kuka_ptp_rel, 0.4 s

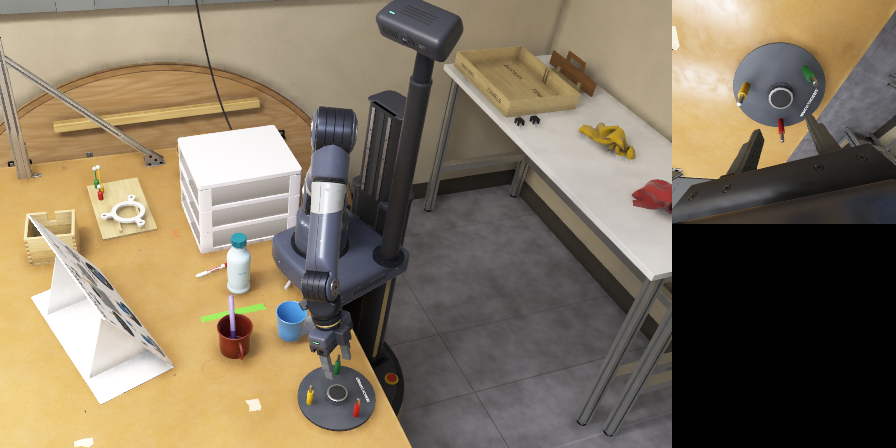R joints -49 36 103 28 34 -82, 297 360 122, -9 31 -95, -95 -30 -1, 62. Torso joints 489. Base. Camera 1075 1097 1407, -54 -56 -63, -76 64 9

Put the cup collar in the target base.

PTP_REL {A1 3.03, A2 -9.06, A3 -4.11, A4 -6.09, A5 11.14, A6 7.58}
